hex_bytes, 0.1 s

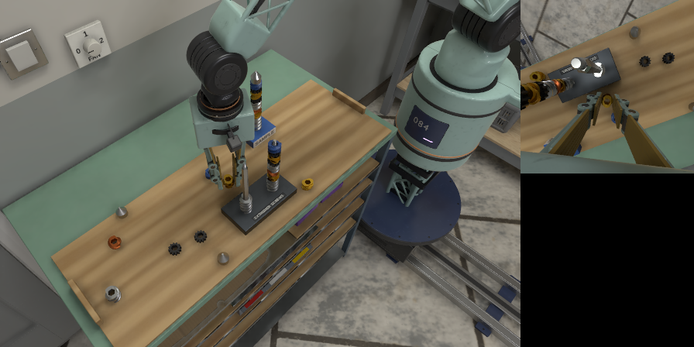R -76 781 574, 0 100 0, -97 0 -24, 28. Camera 858, 0 80 60, 100 0 0

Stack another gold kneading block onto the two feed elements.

8147C86C67F17E8948E20
